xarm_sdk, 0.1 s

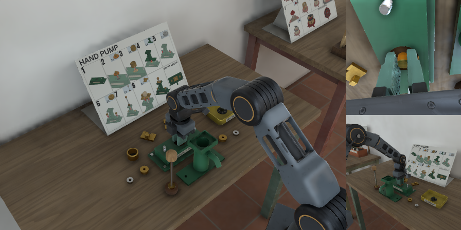R 559 -218 55, 1 0 -100, -93 37 -1, 14. Camera 161 577 1009, 34 -64 -69, -88 -47 0
arm.set_servo_cartesian([558.5, -217.9, 55.3, -179.5, 0.2, -111.6])
arm.set_gripper_position(126)

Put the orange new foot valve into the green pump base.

arm.set_servo_cartesian([558.5, -217.9, 55.1, -179.5, 0.2, -111.6])
arm.set_gripper_position(472)
